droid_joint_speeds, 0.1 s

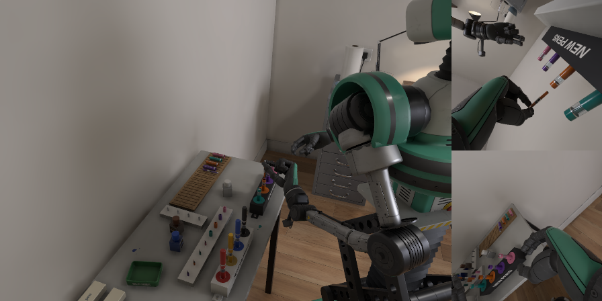R joints 32 14 -44 71 84 -47 31, 472 106 104, -42 86 -30, 87 29 -40, 26, tips 15 27 124, 24 67 125, 6 68 125, -10 40 67, -21 39 60. L joints -42 -7 9 115 -16 36 -83, 345 288 161, 75 60 29, -63 78 0, 0, tips 15 -40 124, 16 -56 125, 7 -45 63, -10 -42 56, -22 -42 51. Torso joints 324. Base. Camera -564 687 840, 81 -23 -54, -27 -96 0

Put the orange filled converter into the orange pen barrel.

[0.00, 0.00, 0.00, 0.00, 0.00, 0.00, 0.00, 0.73, 0.000, 0.000, 0.000, 0.000, 0.000, 0.000, 0.000, 0.000, 0.000, 0.000, 0.000, 0.000, 0.000, 0.000, 0.000, -0.02, 0.03, -0.02, -0.01, 0.07, 0.02, -0.06, 1.00, 0.000, 0.000, 0.000, 0.000, 0.000, 0.000, 0.000, 0.000, 0.000, 0.000, 0.000, 0.000, 0.000, 0.000, 0.000, -0.001, 0.000, 0.000, 0.00]
